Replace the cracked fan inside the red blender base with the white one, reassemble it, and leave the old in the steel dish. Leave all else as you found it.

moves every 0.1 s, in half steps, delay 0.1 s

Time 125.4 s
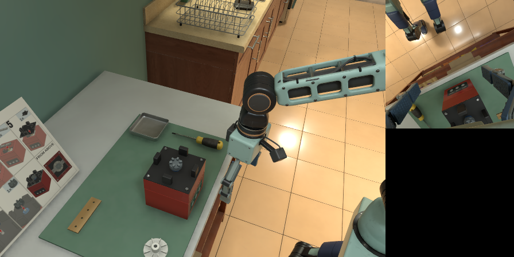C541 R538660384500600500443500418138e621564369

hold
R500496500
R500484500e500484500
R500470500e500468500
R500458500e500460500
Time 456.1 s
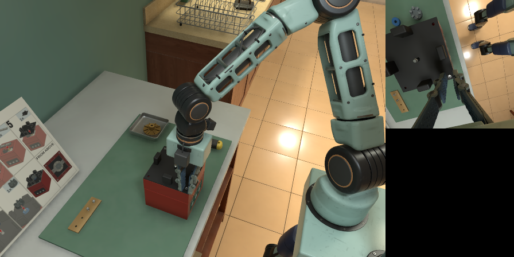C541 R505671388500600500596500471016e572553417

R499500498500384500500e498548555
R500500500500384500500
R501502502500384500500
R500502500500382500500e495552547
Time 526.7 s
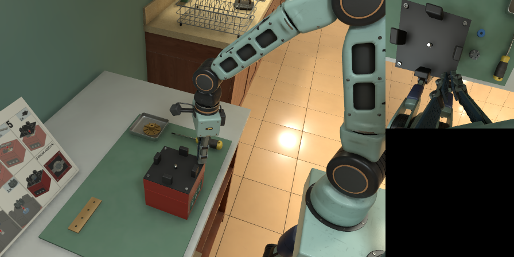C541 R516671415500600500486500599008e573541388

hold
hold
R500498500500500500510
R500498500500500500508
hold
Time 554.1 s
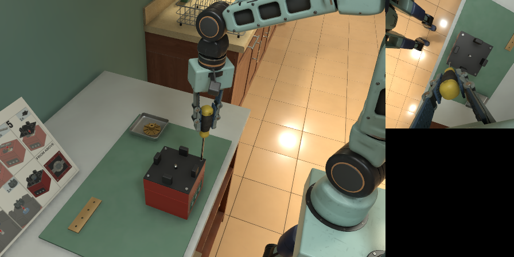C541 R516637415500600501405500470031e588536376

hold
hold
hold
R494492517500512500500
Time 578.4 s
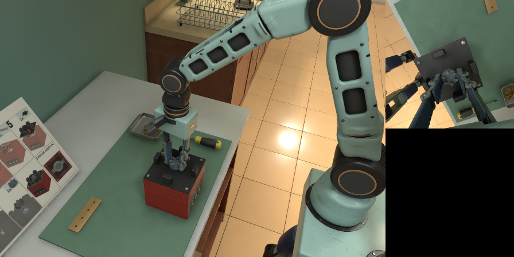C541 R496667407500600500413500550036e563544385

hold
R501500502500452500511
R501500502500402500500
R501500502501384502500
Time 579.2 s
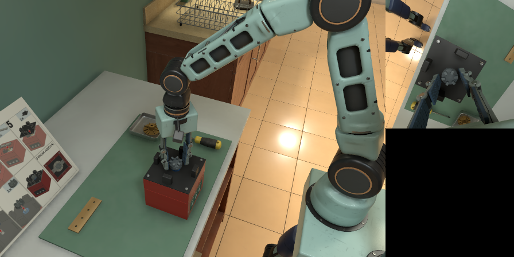C541 R496667407500600500410500456047e564544390

R500502500500384500500
R500502500500386500500
R500500500500384500500
R500500500500384500500e510506531
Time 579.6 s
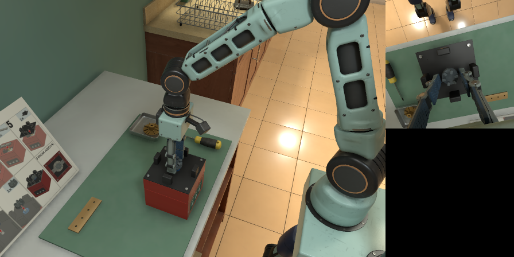C541 R496667407500600500477500403047e566545394

R500500500500384500500
R500500500500384500500
R499500498500386500500
R500500500500384500500
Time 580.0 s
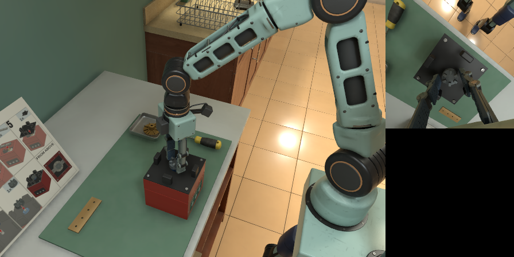C541 R496667407500600500552500414047e568546400

R500500500500384500500e510512537
R500500500500384500500
R500500500500384500500
R500500500500384500500
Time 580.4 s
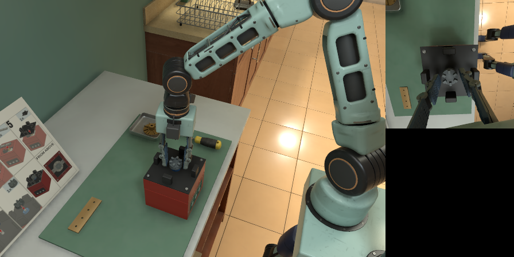C541 R496667407500600500599500485047e569549408

R500500500500384500500
R500500500500384500500e513526549
R500500500500384500500
R501500502500386500500
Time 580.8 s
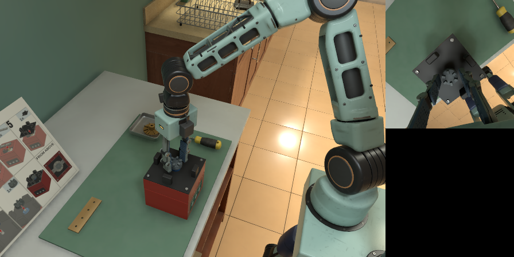C541 R496667407500600500566500575047e572554417

R500500500500402500460
R500502500500484500460
R500502500500570500460
R499500498500608500460
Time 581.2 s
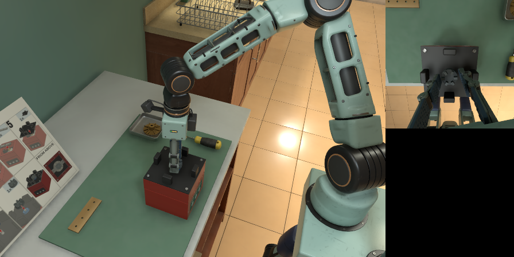C541 R496667407500600500516500599041e573558423

R500500500500616500500
R500500500500618500500
R500500500500618500500
R500500500500614500500e492482462
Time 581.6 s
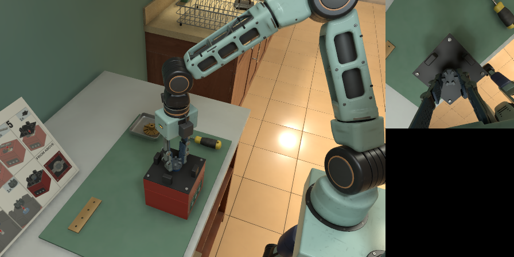C541 R496667407500600500585500553037e571552413

R500500500500614500500
R500500500500616500500
R500500500500616500500
R500500500500616500500
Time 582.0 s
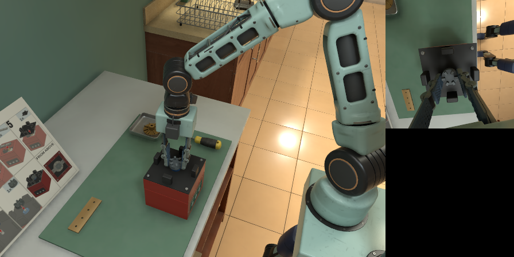C541 R496667407500600500598500479037e569548405

R500500500500616500500
R500500500500616500500
R500500500500614500500
R500500500500616500500e493496481
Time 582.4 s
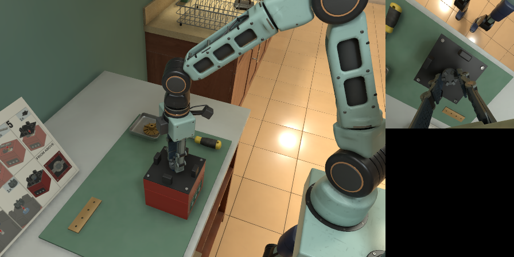C541 R496667407500600500536500407037e567546397

R500500500500616500500
R500500500498616501500
R500500500500616500500
R500500500500616500500
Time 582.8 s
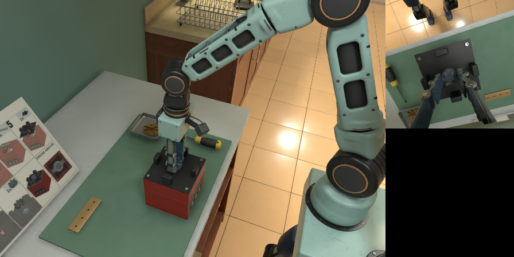C541 R496667407500600500451500413037e565545393

R500500500498616501500
R500500500498616501500
R500500500500616500500
R500500500500616500500
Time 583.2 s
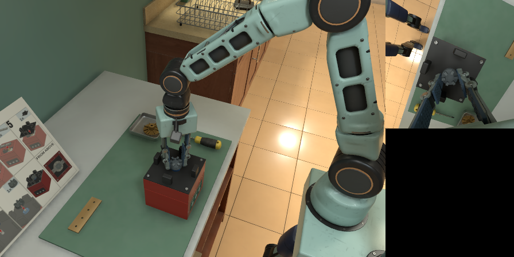C541 R496667407500600500402500482037e563544388

R500500500500608500500
R500500500500566500500
R500500500500522500500
hold
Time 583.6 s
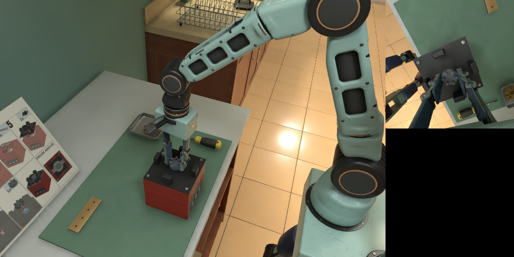C541 R496667407500600500415500552037e562544384

hold
R500500500500452500510e506500515
R500500500500402500500
R500500500500386500500
